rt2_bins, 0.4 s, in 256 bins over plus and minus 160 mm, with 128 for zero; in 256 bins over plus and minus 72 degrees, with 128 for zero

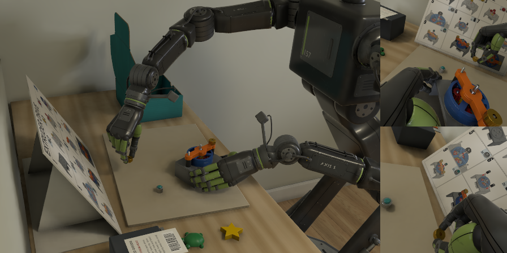R 630 -23 873, 0 0 -100, 71 71 0, 5, tips 15 33 124, 15 62 125, 7 44 65, -9 41 58, -21 41 52. L 423 48 848, 41 -74 -54, -88 -48 0, 96, tips 16 15 121, 22 -111 120, 5 -111 124, -12 -103 122, -28 -104 103. Base. Camera 826 994 1529, -30 -83 -48, -95 32 5

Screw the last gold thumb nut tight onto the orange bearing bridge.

0 105 138 147 129 128 156 255 128 128 128 128 128 128 128 129 126 128 129 127 128 129 127 128 128 128 128 128 128 0 128 128 128 128 128 128 128 128 128 128 128 128 128 128 128 128 128 128
